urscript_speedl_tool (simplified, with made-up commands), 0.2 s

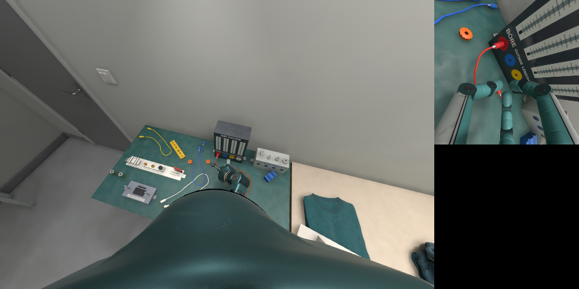R 65 802 383, 11 64 76, 90 -38 19, 14, tips 0 -17 151, 13 7 150, -12 7 150. Base. Camera 1695, 0 83 55, 100 0 0

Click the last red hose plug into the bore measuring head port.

speedl(in_tool([-0.159, 0.138, -0.046, 0.44, -0.01, -0.34]), a=5)
rq_move(217)
set_thumb([0.000, -0.029, 0.016])
set_index([0.049, 0.031, 0.024])
set_middle([-0.055, 0.031, 0.029])
set_base([0.000, 0.000, 0.00])
